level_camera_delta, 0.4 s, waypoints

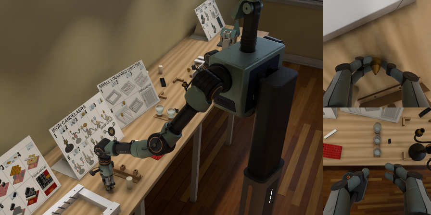R 206 1145 1988, -27 94 23, 41 -10 91, 35, tips 0 -26 146, 12 26 147, -12 25 146. L -265 1408 1487, 0 100 1, -55 -1 84, 19, tips 0 17 145, 12 -19 146, -12 -18 146. Base. Camera 1424, 0 54 84, 100 0 0

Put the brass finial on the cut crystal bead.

R500500500500500500501t500500500i500500500m500500500 L501479500500500500483t500486494i500510497m500510497 B500500500
